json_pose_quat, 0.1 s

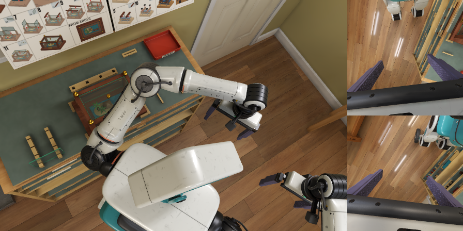R 262 -351 358, 1 0 -100, 0 100 0, 128. L 363 -68 367, 1 0 -100, 0 100 0, 128. Base. Camera -69 59 1237, 38 5 -92, 51 -85 17
{"right": {"position": [0.262, -0.351, 0.358], "rotation": [0.003, 0.001, 1.000, 0.000], "gripper": 0.128}, "left": {"position": [0.363, -0.068, 0.367], "rotation": [0.003, 0.000, 1.000, 0.000], "gripper": 0.128}, "base": [0.000, 0.000, 0.000]}

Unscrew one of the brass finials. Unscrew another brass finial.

{"right": {"position": [0.266, -0.351, 0.357], "rotation": [0.000, 0.001, 1.000, 0.000]}, "left": {"position": [0.367, -0.068, 0.366], "rotation": [0.000, -0.001, 1.000, 0.000]}, "base": [0.042, 0.000, 0.002]}
